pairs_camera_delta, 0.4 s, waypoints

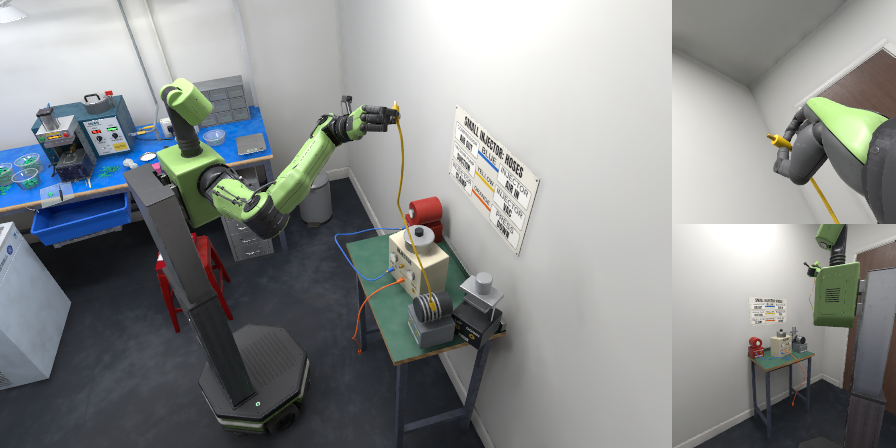R 145 -239 964, 96 7 -28, -29 3 -96, 2, tips 18 34 106, 19 57 108, 6 45 63, -10 43 56. Base. Camera 2131, -7 -76 -65

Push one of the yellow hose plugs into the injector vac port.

position x=+0 y=+0 z=+0 grip=-2 thumb thumb_x=+2 thumb_y=+22 thumb_z=-11 index index_x=+5 index_y=-23 index_z=-20 middle middle_x=+0 middle_y=+0 middle_z=+0 ring ring_x=+0 ring_y=-1 ring_z=+0 | base forward=+0 left=+0 turn_left=+0.0
